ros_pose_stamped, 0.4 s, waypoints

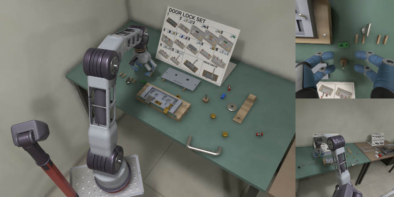R 788 -245 66, 0 0 -100, 69 72 0, 46, tips 18 -31 131, 18 31 131, -18 31 131, -18 -31 131. Base. Camera -295 -185 1143, 64 -3 -77, -17 -98 -10
pose: {position: {x: 0.7884, y: -0.2453, z: 0.0662}, orientation: {x: -0.372, y: -0.928, z: 0.001, w: 0.001}}
gripper: {position: 0.0458}
thumb: {thumb_x: 0.0184, thumb_y: -0.0309, thumb_z: 0.1308}
index: {index_x: 0.0184, index_y: 0.0310, index_z: 0.1307}
middle: {middle_x: -0.0184, middle_y: 0.0306, middle_z: 0.1305}
ring: {ring_x: -0.0184, ring_y: -0.0312, ring_z: 0.1307}
base: {forward: 0.0000, left: 0.0000, turn_left: 0.000}

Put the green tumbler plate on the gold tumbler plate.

pose: {position: {x: 0.7861, y: -0.2483, z: -0.0003}, orientation: {x: -0.353, y: -0.936, z: 0.001, w: 0.001}}
gripper: {position: 0.0457}
thumb: {thumb_x: 0.0184, thumb_y: -0.0304, thumb_z: 0.1308}
index: {index_x: 0.0184, index_y: 0.0311, index_z: 0.1307}
middle: {middle_x: -0.0184, middle_y: 0.0302, middle_z: 0.1305}
ring: {ring_x: -0.0184, ring_y: -0.0314, ring_z: 0.1308}
base: {forward: -0.0002, left: 0.0000, turn_left: 0.000}
